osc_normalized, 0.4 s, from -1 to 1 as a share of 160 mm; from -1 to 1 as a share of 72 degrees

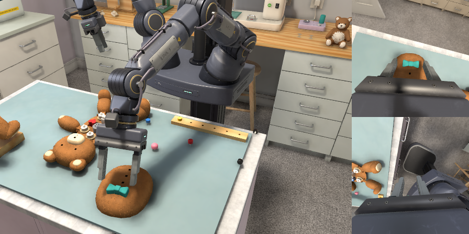R 302 -255 184, -13 22 -97, -87 -50 0, 33. L 755 193 101, 48 16 -87, 31 -95 0, 69. Base. Camera 1127 583 625, -71 -43 -56, -52 85 0

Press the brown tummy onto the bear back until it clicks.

[0.000, 0.000, 0.000, 0.000, 0.000, 0.000, 0.40, 0.016, -0.012, -0.106, 0.000, 0.000, 0.000, -0.24, 0.000, 0.000, 0.000]
